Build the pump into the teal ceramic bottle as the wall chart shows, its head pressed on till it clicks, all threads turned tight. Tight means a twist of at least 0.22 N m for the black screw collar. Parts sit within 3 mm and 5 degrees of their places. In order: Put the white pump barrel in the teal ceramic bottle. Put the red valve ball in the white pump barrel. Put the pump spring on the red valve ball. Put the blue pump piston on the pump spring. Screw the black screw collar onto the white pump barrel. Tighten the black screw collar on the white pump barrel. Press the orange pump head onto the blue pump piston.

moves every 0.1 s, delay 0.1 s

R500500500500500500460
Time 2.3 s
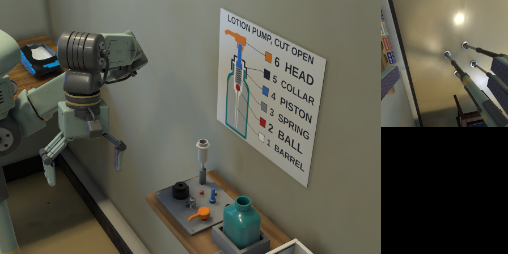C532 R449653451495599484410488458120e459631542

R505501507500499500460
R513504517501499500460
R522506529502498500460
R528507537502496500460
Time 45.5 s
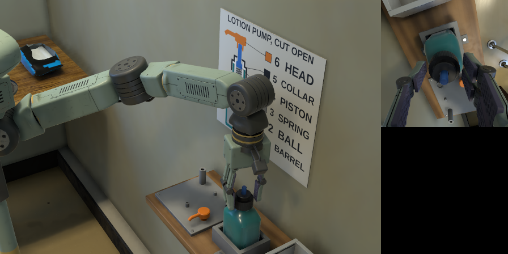C532 R528679469500600500406500465053e465641529

R500500500500447500500
R500500500500446500500
R500500500500446500500
R500500500500446500500
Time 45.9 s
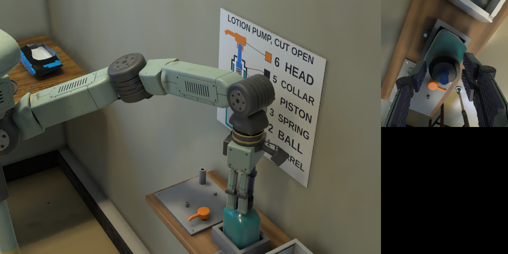C532 R528679469500600500469500405053e464639529

R500500500500446500500
R500500500500447500500
R500500500500446500500
R500500500500445500500
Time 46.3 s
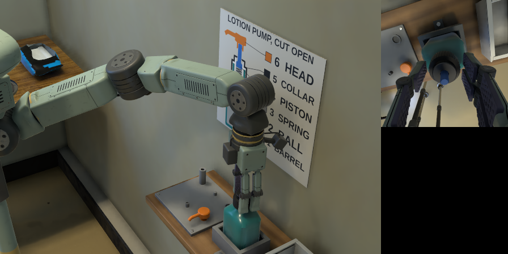C532 R528680468500600500539500408053e464637529

R500500500500447500500
R500500500500446500500
R500500500500447500500
R500500500500447500500
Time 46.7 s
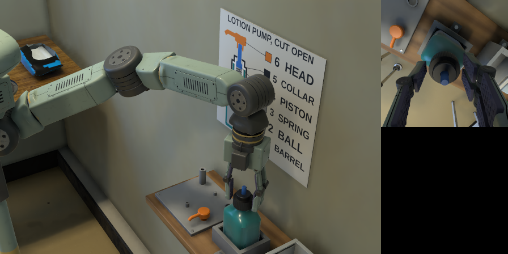C532 R528680469500600500594500465053e463635529

R500499500500447500500
R500499500500450500500
R500500500500468500500
hold
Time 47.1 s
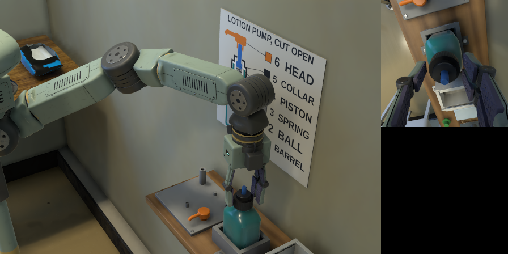C532 R528679469500600500593500537053e462632528

hold
hold
R500500500500500500480
hold
hold
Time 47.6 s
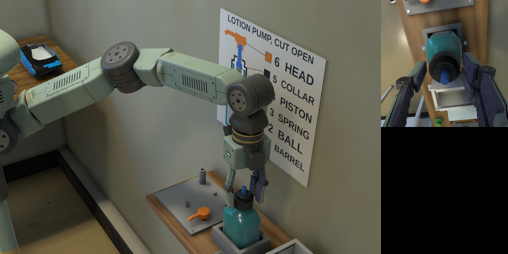C532 R528679468500600500591500541051e462632528

hold
hold
hold
hold
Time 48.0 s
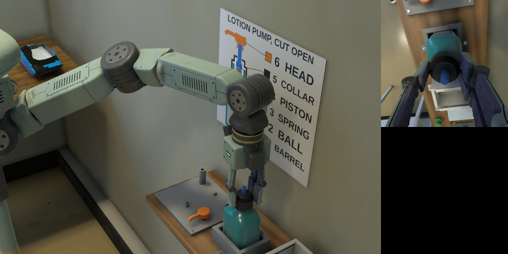C532 R528679468500600500591500541043e462632528

hold
hold
hold
R500500500500512500500
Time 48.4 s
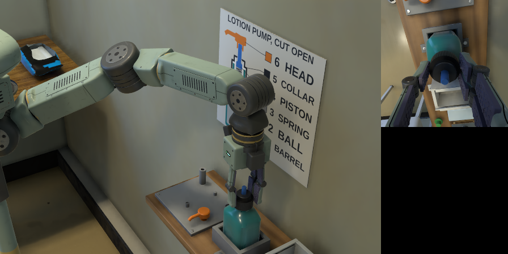C532 R528679468500600500591500541042e462632528

R500500500500534500500
R500501500500549500500
R500501500500554500500
R500501500500554500500
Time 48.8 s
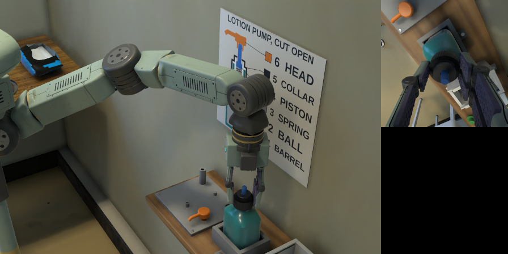C532 R528679468500600500598500479042e463634528

R500501500500554500500
R500501500500554500500
R500501500500554500500
R500501500500553500500
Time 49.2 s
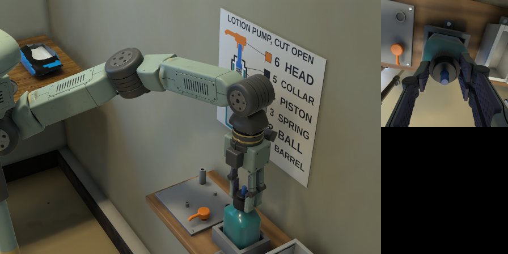C532 R528680469500600500553500415042e464637529

R500501500500555500500
R500501500500555500500
R500501500500554500500
R500501500500555500500
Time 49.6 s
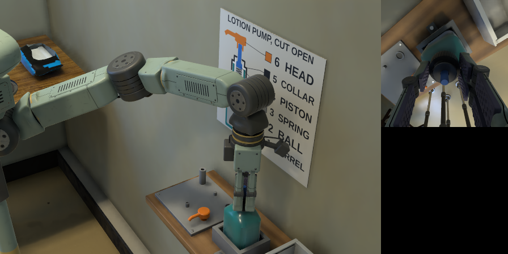C532 R528680469500600500484500401042e464638529

R500501500500554500500
R500501500500554500500
R500501500500555500500
R500501500500554500500
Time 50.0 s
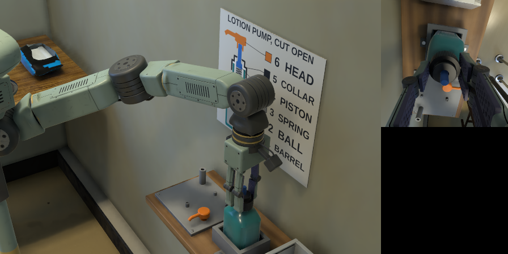C532 R528680469500600500417500444042e465640529

R500501500500553500500
R500501500500554500500
R500501500500555500500
R500501500500554500500
